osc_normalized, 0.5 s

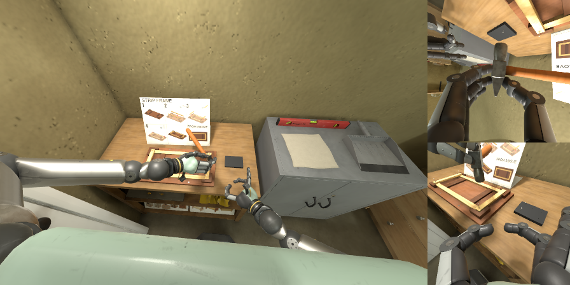R 406 -56 108, 74 56 -38, 63 -78 7, 16, tips 0 -18 129, 23 103 129, 0 16 130, -23 103 129. L 474 62 203, 55 -68 -48, 74 66 -8, 13, tips 0 13 144, 23 -19 146, 0 -18 145, -23 -31 147. Base. Head 5 52. Camera 129 7 766, 62 5 -79, 8 -100 0

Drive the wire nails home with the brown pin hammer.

[0.000, 0.000, 0.000, 0.000, 0.000, 0.000, 0.74, 0.000, 0.000, 0.000, 0.000, 0.000, 0.000, 0.000, 0.000, 0.000, 0.000, 0.000, 0.000, 0.040, -0.049, 0.064, 0.014, -0.008, -0.028, 1.00, 0.000, 0.000, 0.000, 0.000, 0.000, 0.000, 0.000, 0.000, 0.000, 0.000, 0.000, 0.000, 0.000, 0.000, 0.000, 0.000, 0.000]
